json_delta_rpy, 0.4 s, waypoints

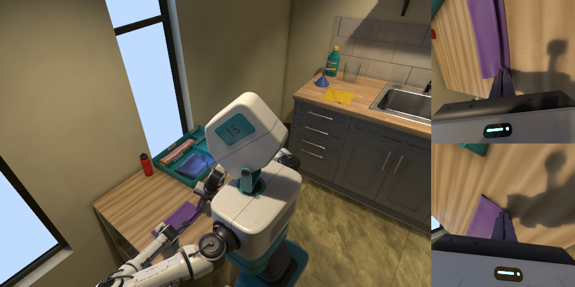R 405 -14 29, 34 23 -91, -83 -37 -41, 3. L 396 210 29, 49 -18 -85, -87 0 -50, 3. Base. Camera -289 524 1132, 55 -56 -62, -75 -66 -7

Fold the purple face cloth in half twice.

{"right": {"position": {"x": -3.6, "y": -0.2, "z": -1.8}, "rotation": {"roll": -0.2, "pitch": 0.7, "yaw": 1.0}, "grip": 0.00}, "left": {"position": {"x": -0.1, "y": -0.2, "z": 0.2}, "rotation": {"roll": 0.2, "pitch": 0.1, "yaw": 0.0}, "grip": 0.00}}
